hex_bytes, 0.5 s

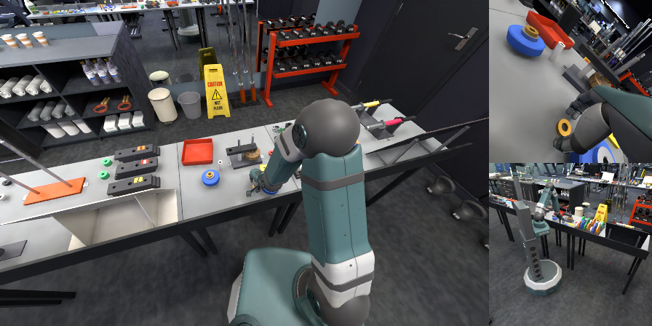R 51 744 433, 0 100 0, -28 0 96, 45, tips 15 17 125, 21 77 125, 4 77 125. Base. Head 11 53. Camera 1543, 0 80 61, 100 0 0

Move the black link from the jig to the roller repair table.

7F3A4B42E8008008007AC800800800800800800800800800800800800800800
